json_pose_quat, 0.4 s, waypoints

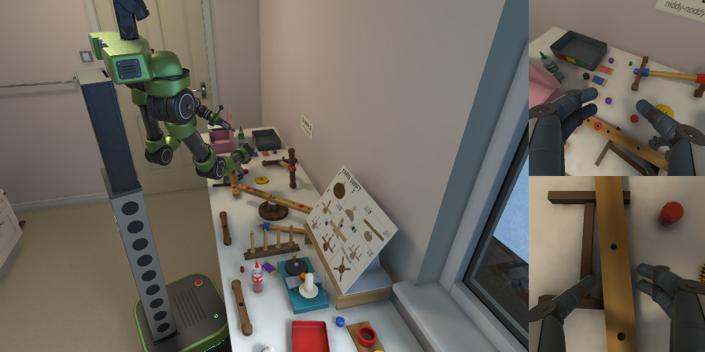R 462 205 33, 14 40 -90, 94 -34 0, 51, tips 0 -35 145, 12 33 146, -12 33 146. L 524 339 274, 76 4 -64, 5 -100 0, 49, tips 0 33 145, 12 -32 146, -12 -32 146. Base. Camera -175 -1276 996, 42 75 -51, 86 -50 -2
{"right": {"position": [0.462, 0.205, 0.033], "rotation": [0.127, -0.801, -0.558, -0.178], "gripper": 0.051, "thumb": [0.000, -0.035, 0.145], "index": [0.012, 0.033, 0.146], "middle": [-0.012, 0.033, 0.146]}, "left": {"position": [0.524, 0.339, 0.274], "rotation": [0.012, -0.906, -0.022, -0.422], "gripper": 0.049, "thumb": [0.000, 0.033, 0.145], "index": [0.012, -0.032, 0.146], "middle": [-0.012, -0.032, 0.146]}, "base": [0.000, 0.000, 0.000]}

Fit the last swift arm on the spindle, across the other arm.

{"right": {"position": [0.463, 0.207, 0.027], "rotation": [0.126, -0.801, -0.558, -0.178], "gripper": 0.047, "thumb": [0.000, -0.031, 0.145], "index": [0.012, 0.029, 0.146], "middle": [-0.012, 0.029, 0.146]}, "left": {"rotation": [0.010, -0.907, -0.020, -0.420], "gripper": 0.048, "thumb": [0.000, 0.034, 0.145]}}
